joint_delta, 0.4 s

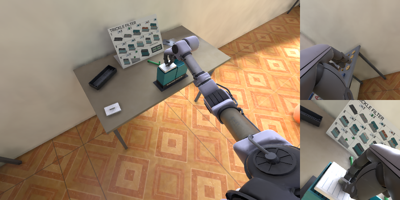R joints 34 42 67 42 -68 -8, 591 -612 969, 2 2 -100, 99 -14 2, 0, tips 15 39 123, 21 54 125, 5 53 125, -12 42 56, -28 39 51. L joints 9 26 129 0 -86 23, 502 409 1070, 29 21 -93, -91 -25 -34, 96, tips 15 12 123, 26 -105 124, 5 -106 125, -16 -106 122, -40 -102 103. Torso joints 477. Base. Head -46 57. Camera 208 -50 1577, 38 -39 -84, -72 -70 0

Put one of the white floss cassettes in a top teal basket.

R495489474498527485500t505532483i499482492m500484490r500499500l500500501 B500500500
